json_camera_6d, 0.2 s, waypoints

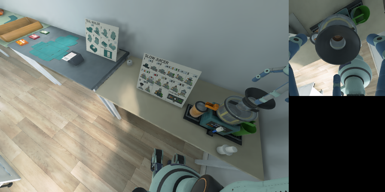R 492 -14 382, 0 53 85, 7 85 -53, 124, tips 0 -70 147, 60 35 147, -60 35 147. Base. Camera 1462, 0 -53 -85
{"arm": {"position": [0.492, -0.014, 0.382], "rotation": [0.998, -0.056, 0.036, 0.066, 0.846, -0.528], "gripper": 0.124, "thumb": [0.000, -0.070, 0.147], "index": [0.060, 0.035, 0.147], "middle": [-0.060, 0.035, 0.147]}, "base": [0.000, 0.000, 0.000]}

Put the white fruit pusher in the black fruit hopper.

{"arm": {"position": [0.495, -0.002, 0.364], "rotation": [1.000, -0.018, 0.012, 0.021, 0.848, -0.529], "gripper": 0.100, "thumb": [0.000, -0.058, 0.147], "index": [0.050, 0.029, 0.147], "middle": [-0.050, 0.028, 0.147]}, "base": [0.000, 0.000, 0.000]}
